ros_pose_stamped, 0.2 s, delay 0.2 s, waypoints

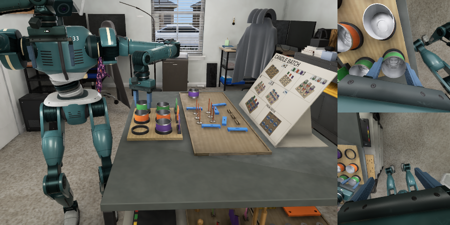R 416 1 275, 0 0 -100, 0 -100 0, 110. L 321 325 52, 0 0 -100, -71 -70 0, 56. Base. Camera 1312 128 430, -88 28 -38, 31 95 0
right_pose: {position: {x: 0.4164, y: 0.0011, z: 0.2751}, orientation: {x: -1.000, y: 0.000, z: 0.000, w: 0.001}}
right_gripper: {position: 0.1100}
left_pose: {position: {x: 0.3209, y: 0.3247, z: 0.0524}, orientation: {x: 0.922, y: -0.387, z: 0.000, w: 0.002}}
left_gripper: {position: 0.0563}
base: {forward: 0.0000, left: 0.0000, turn_left: 0.000}

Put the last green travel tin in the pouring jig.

right_pose: {position: {x: 0.4164, y: 0.0011, z: 0.2751}, orientation: {x: -1.000, y: 0.000, z: 0.000, w: 0.000}}
left_pose: {position: {x: 0.3210, y: 0.3252, z: 0.0422}, orientation: {x: 0.921, y: -0.390, z: -0.004, w: -0.001}}
left_gripper: {position: 0.0471}
base: {forward: 0.0004, left: -0.0001, turn_left: 0.000}
